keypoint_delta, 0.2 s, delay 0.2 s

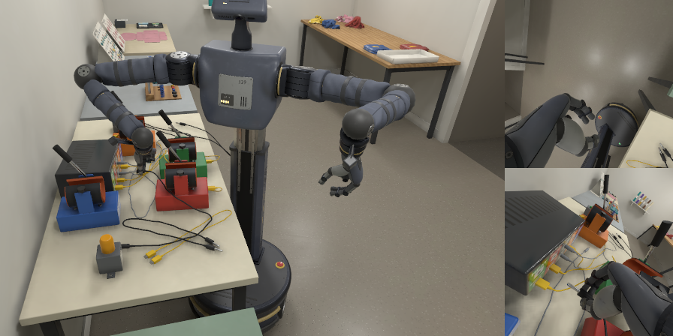R -410 799 1272, -10 99 -1, -16 0 99, 10, tips 15 34 124, 23 60 125, 6 60 125, -10 43 55, -22 42 51. L 233 579 869, -55 74 38, -79 -62 7, 28, tips 15 -25 125, 24 -68 126, 6 -68 126, -10 -40 66, -22 -39 59. Base. Camera 1711, 2 52 85, 100 -4 0

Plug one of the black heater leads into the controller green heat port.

R457518496495500507497500486t502523491i498488495m499491496r500500500l500500500 L500500500504503500497497500t500500500i500500500m500500500r500500499l500500499 B500500500
